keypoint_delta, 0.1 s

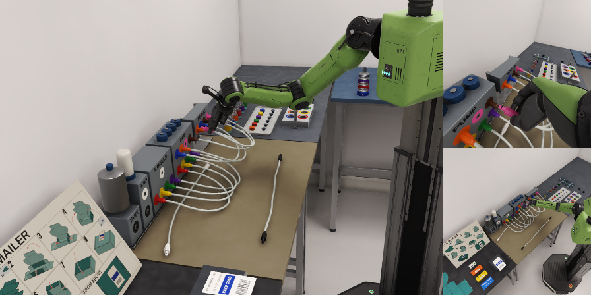R -77 689 1599, -43 90 -1, 16 9 98, 8, tips 14 33 124, 24 57 126, 7 55 125, -10 42 56. Base. Camera 1720, -3 43 90, 100 6 0

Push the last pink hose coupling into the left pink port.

R500500500501501508499499492t502521492i498489496m499491496r500499500 B494500526
